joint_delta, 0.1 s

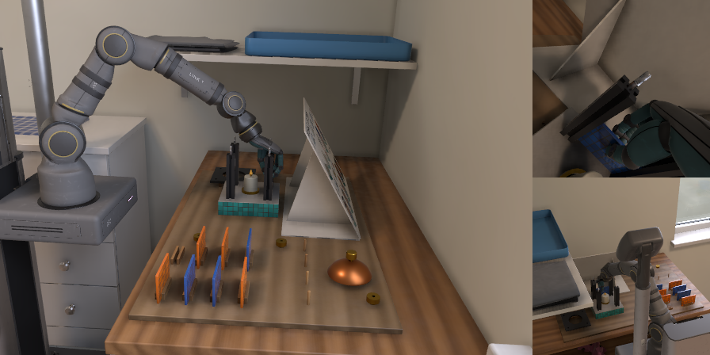R joints -27 25 -11 99 -19 22 33, 565 138 905, 0 -2 -100, 100 1 0, 2, tips 14 31 104, 21 45 106, 6 45 106. Torso joints 495. Base. Camera 630 -1106 1344, -6 94 -34, 100 7 3

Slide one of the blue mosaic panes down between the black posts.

R497503498502498495503498t501506498i499497499m500497499
